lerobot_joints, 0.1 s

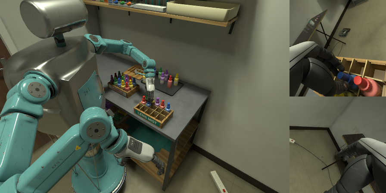R joints 38 66 -14 125 61 -91 37, 439 -348 287, 0 0 -100, 100 0 0, 96, tips 15 -12 123, 21 106 124, 4 106 125. L joints 55 61 -66 113 87 -51 -27, 406 190 121, -1 -4 -100, -35 94 -3, 22, tips 15 -29 125, 23 -65 126, 6 -66 125. Torso joints 387. Base. Camera 478 -581 752, -10 78 -62, 99 14 1
{"right_j1.pos": 38.3, "right_j2.pos": 66.1, "right_j3.pos": -13.6, "right_j4.pos": 125.5, "right_j5.pos": 61.3, "right_j6.pos": -91.2, "right_j7.pos": 37.4, "right_grip.pos": 100, "right_thumb_x.pos": 15.0, "right_thumb_y.pos": -12.0, "right_thumb_z.pos": 123.1, "right_index_x.pos": 21.2, "right_index_y.pos": 105.6, "right_index_z.pos": 124.3, "right_middle_x.pos": 4.0, "right_middle_y.pos": 106.3, "right_middle_z.pos": 125.3, "left_j1.pos": 54.8, "left_j2.pos": 61.2, "left_j3.pos": -66.3, "left_j4.pos": 113.5, "left_j5.pos": 86.6, "left_j6.pos": -51.1, "left_j7.pos": -26.6, "left_grip.pos": 23, "left_thumb_x.pos": 14.6, "left_thumb_y.pos": -28.5, "left_thumb_z.pos": 124.6, "left_index_x.pos": 23.3, "left_index_y.pos": -65.3, "left_index_z.pos": 125.8, "left_middle_x.pos": 6.4, "left_middle_y.pos": -65.5, "left_middle_z.pos": 125.0, "t1.pos": 386.9, "forward.pos": 0.0, "left.pos": 0.0, "turn_left.pos": 0.0}

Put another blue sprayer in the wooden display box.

{"right_j1.pos": 38.0, "right_j2.pos": 66.0, "right_j3.pos": -13.7, "right_j4.pos": 125.4, "right_j5.pos": 61.1, "right_j6.pos": -91.0, "right_j7.pos": 37.4, "right_grip.pos": 100, "right_thumb_x.pos": 15.0, "right_thumb_y.pos": -12.0, "right_thumb_z.pos": 123.1, "right_index_x.pos": 21.2, "right_index_y.pos": 105.6, "right_index_z.pos": 124.3, "right_middle_x.pos": 4.0, "right_middle_y.pos": 106.3, "right_middle_z.pos": 125.3, "left_j1.pos": 59.8, "left_j2.pos": 62.6, "left_j3.pos": -65.2, "left_j4.pos": 116.1, "left_j5.pos": 89.9, "left_j6.pos": -55.2, "left_j7.pos": -23.8, "left_grip.pos": 28, "left_thumb_x.pos": 14.6, "left_thumb_y.pos": -26.1, "left_thumb_z.pos": 124.6, "left_index_x.pos": 23.8, "left_index_y.pos": -68.3, "left_index_z.pos": 125.8, "left_middle_x.pos": 6.4, "left_middle_y.pos": -68.3, "left_middle_z.pos": 125.0, "t1.pos": 388.6, "forward.pos": -0.1, "left.pos": 0.1, "turn_left.pos": 0.0}
